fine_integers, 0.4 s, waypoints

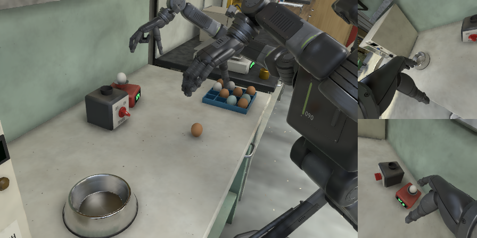R 450 -596 225, 11 21 -97, 99 -15 8, 96, tips 15 -12 123, 23 106 124, 6 106 125, -10 40 66, -22 39 60. L 430 -77 300, 0 0 -100, -100 0 0, 96, tips 15 12 123, 21 -106 124, 4 -106 125, -13 -107 122, -28 -104 102. Camera 759 549 613, -33 -79 -51, -94 34 8
45015,-59597,22485,-22930,-19952,-3354,9600,1504,-1230,12298,2325,10552,12430,613,10630,12534,-975,4035,6631,-2167,3913,6008,42990,-7664,30031,-22201,22200,25,9600,1501,1196,12309,2112,-10564,12424,397,-10617,12530,-1257,-10691,12154,-2817,-10436,10223

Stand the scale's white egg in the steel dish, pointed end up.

51585,-60986,19018,-22302,-20692,-2358,9600,1492,-1200,12307,2262,10562,12425,543,10631,12533,-975,4055,6651,-2139,3947,6042,43075,-7612,30068,-22203,22207,9,9600,1501,1196,12309,2112,-10564,12424,397,-10617,12530,-1257,-10691,12154,-2817,-10436,10223
